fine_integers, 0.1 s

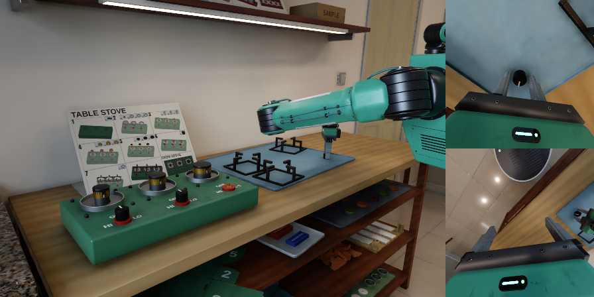R 341 -199 295, 0 0 -100, 28 96 0, 110. L 557 70 21, 0 0 -100, 85 -52 0, 40. Base. Camera -522 961 381, 91 -35 -24, -36 -93 0
34136,-19921,29500,-4482,-31074,51,11000,55692,7025,2136,27368,15331,18,4008,0,0,0

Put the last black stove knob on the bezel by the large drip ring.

34137,-19915,29501,-4482,-31077,58,11000,55692,7027,2159,27369,15329,27,8,5,-5,-4
